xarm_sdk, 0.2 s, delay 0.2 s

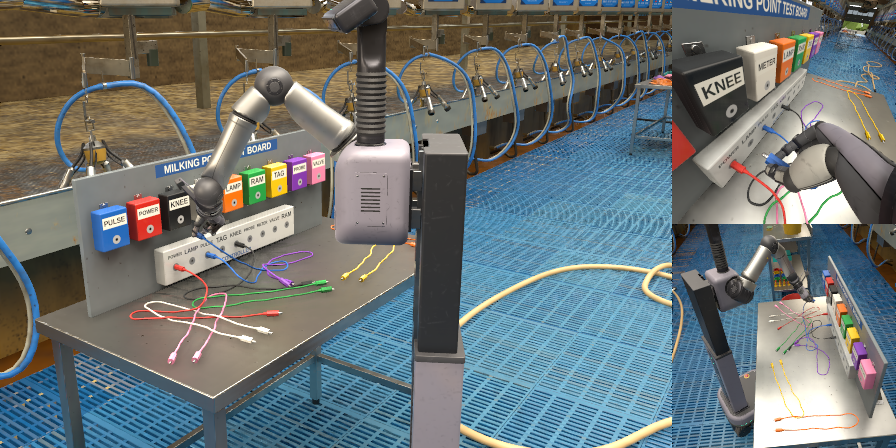R 508 -191 985, 60 -16 -79, -45 -88 -16, 3, tips 15 29 104, 13 51 105, 6 38 53, -9 36 46. Base. Camera -14 1433 1530, 9 -95 -30, -100 -10 0
arm.set_servo_cartesian([507.6, -191.2, 985.5, -168.4, -36.7, -34.3])
arm.set_gripper_position(32)
arm.move_thumb(15.0, 28.9, 103.9)
arm.move_index(13.0, 51.3, 105.1)
arm.move_middle(5.5, 37.7, 52.7)
arm.move_ring(-8.6, 36.0, 46.3)
base.move(0.0, 0.0, 0.0)

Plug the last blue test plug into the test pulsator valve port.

arm.set_servo_cartesian([590.0, -94.8, 1001.5, -156.7, -34.6, -43.4])
arm.set_gripper_position(0)
arm.move_thumb(17.5, 39.5, 100.6)
arm.move_index(14.9, 40.4, 101.1)
arm.move_middle(5.5, 37.8, 52.7)
arm.move_ring(-8.6, 36.1, 46.2)
base.move(0.0, -0.3, 0.0)
